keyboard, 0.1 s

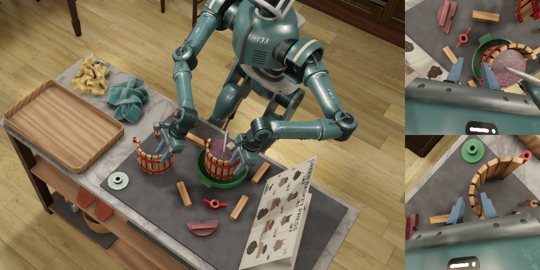R -102 1459 998, -46 86 -20, -39 0 92, 36. L 167 1387 907, -33 94 -9, -24 1 97, 40. Base. Camera 1594, 3 80 60, 100 -4 0

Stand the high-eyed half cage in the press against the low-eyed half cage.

R> f1
